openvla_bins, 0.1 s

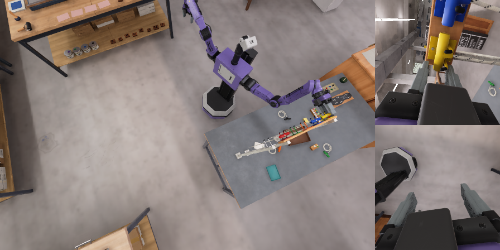R 6 -1032 1514, 1 27 96, -69 -70 20, 94. L 936 -79 1029, 40 90 -15, -4 18 98, 36. Base. Camera 1635, -1 -27 -96

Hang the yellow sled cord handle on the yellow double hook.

128 128 128 128 128 128 255 123 119 130 128 128 128 99 128 128 128
